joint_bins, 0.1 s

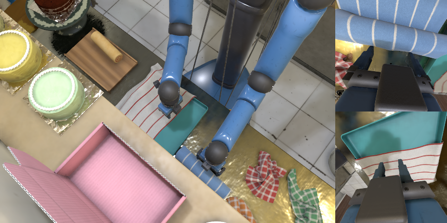R joints -24 10 100 0 -110 -55, 455 -52 928, 0 0 -100, 98 -20 0, 40. L joints -2 18 78 1 -93 -10, 560 195 870, 6 -1 -100, -20 -98 0, 94. Torso joints 766. Base. Camera 769 198 2078, -25 -22 -94, -53 85 -5

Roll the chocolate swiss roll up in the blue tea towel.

128 128 128 128 128 128 107 128 132 125 128 128 128 255 128 128 128 128
